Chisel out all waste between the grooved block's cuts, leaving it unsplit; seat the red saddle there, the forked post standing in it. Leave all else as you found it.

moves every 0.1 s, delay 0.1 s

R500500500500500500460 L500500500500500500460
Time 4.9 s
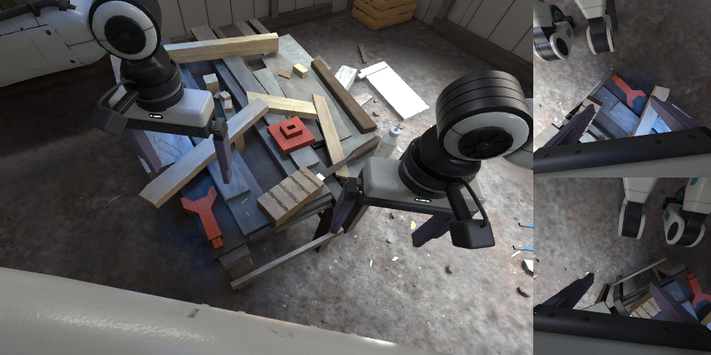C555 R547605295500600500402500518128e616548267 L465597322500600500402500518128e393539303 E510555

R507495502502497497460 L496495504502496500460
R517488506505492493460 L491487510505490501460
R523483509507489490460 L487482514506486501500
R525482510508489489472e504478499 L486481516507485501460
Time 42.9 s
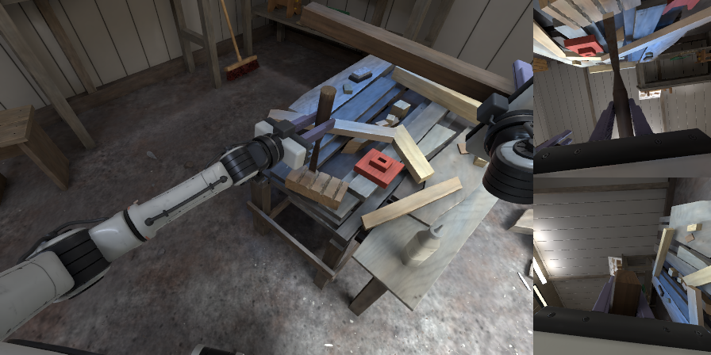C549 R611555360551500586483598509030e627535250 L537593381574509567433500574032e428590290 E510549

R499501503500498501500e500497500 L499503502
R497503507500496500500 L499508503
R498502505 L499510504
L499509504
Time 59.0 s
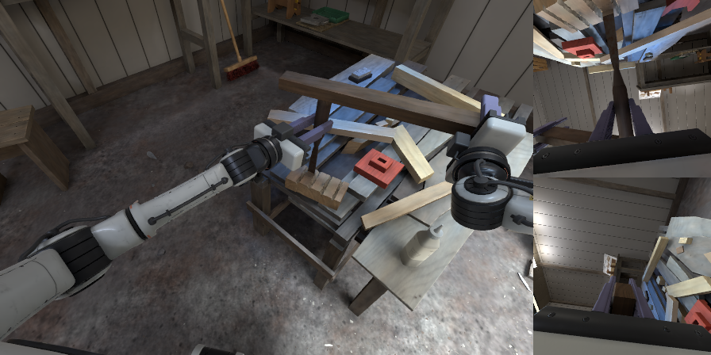C548 R610572361552500586500600500030e624540257 L537596383574508566433500575032e428590291 E510549

R480482510
R469483516500502500500
R464491518502502504500e474501532
R461497519502502505500e470503533
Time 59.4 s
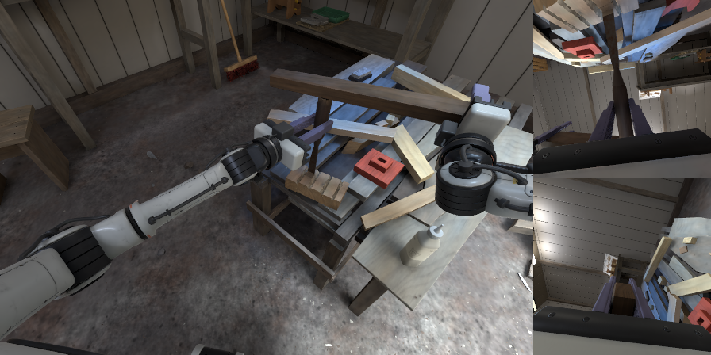C549 R604568364553500585504600498030e619539263 L537596383574508566433500575032e428590291 E510549

R464500518502501504500e471504528
R476509512501500504500
R490518505501499503511
R499514501
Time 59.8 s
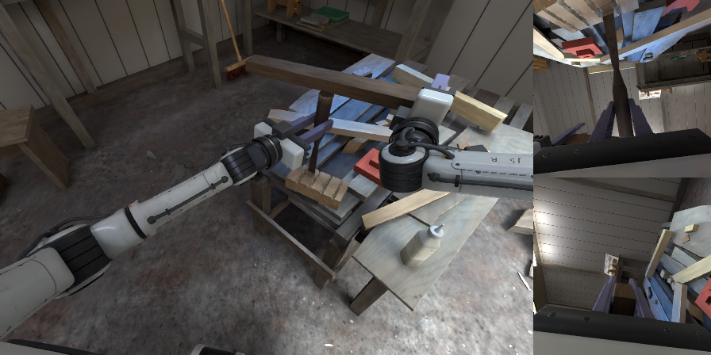C549 R588568372557500582502600499030e607540276 L537595383574508566434500575032e428590292 E510549

R500505500
hold
hold
R500502501499500500500
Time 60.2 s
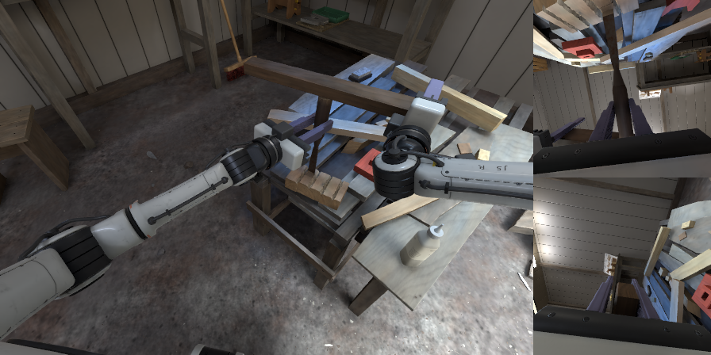C548 R588571372556500583500600500041e606543276 L537595383574508566434500575032e428590291 E510549

hold
R496501505500498500500
R493501510500496500500
R491501512500495500500
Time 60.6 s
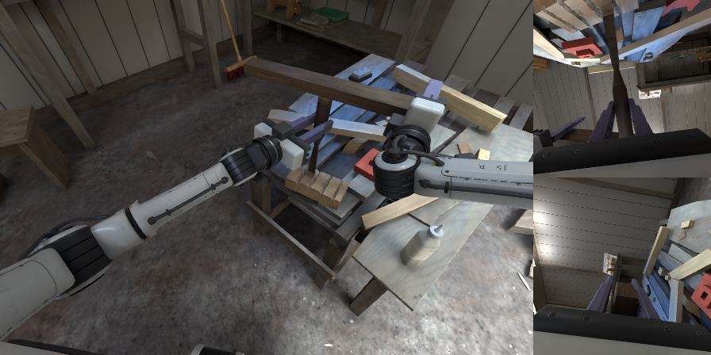C548 R587571373555500583500600500041e606543277 L537595383574508566434500575032e428590291 E510549

R491500510500495500500
R494500506
R498501503
hold
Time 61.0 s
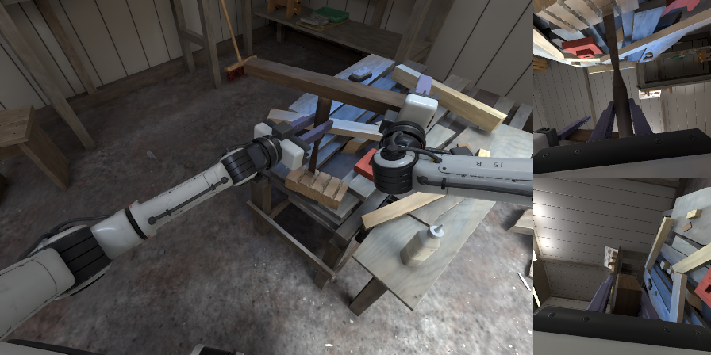C548 R584571377550500586500600500041e605543277 L537595383574508566434500575032e428590291 E510549

R500501500500499500460
hold
hold
hold
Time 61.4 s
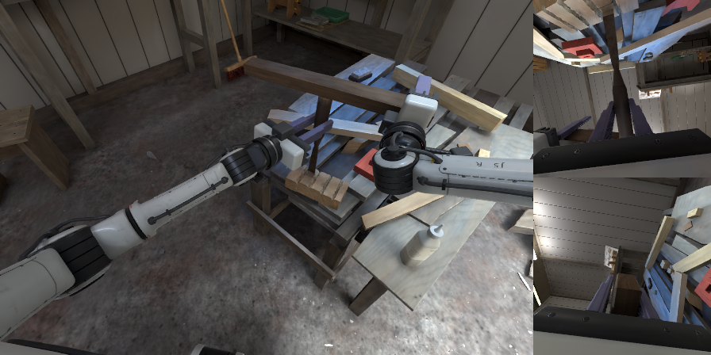C548 R584572377549500587500600500041e606543277 L537595383574508566434500575032e428590291 E510549

hold
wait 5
R501501501
hold
hold
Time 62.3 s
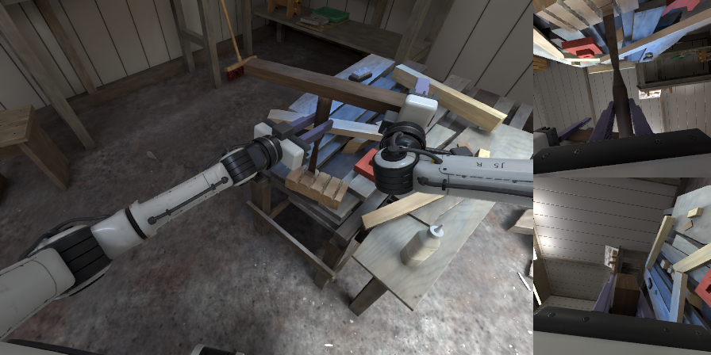C548 R584572377549500587500600500030e606543277 L537595383574508566434500575032e428590291 E510549

hold
R515470490504501509500e520485485 L499500500
R529439478509501519500e537474469 L498495499
R536417472514500526500e544469458 L494493491499501501500
R535413471516500528500 L491492484500502500500
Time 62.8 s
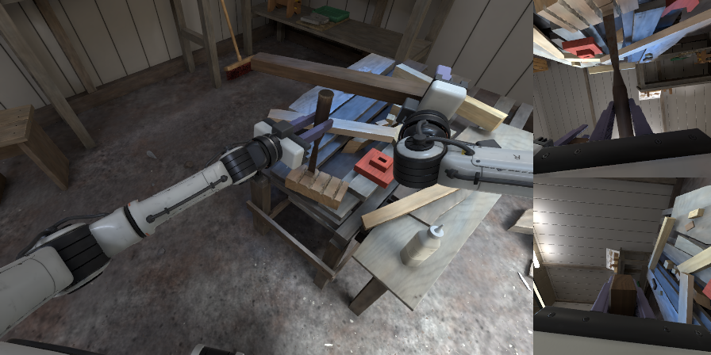C549 R588564374550500587494600503032e613537270 L537595383574509566433500575032e427589292 E510549

R534416471515501526500 L493496486
R530429475513500523500e522482461 L496502492
R521450483509500516500e513487474 L498505497
R512481489504501506500e506497487 L499506499500501500500
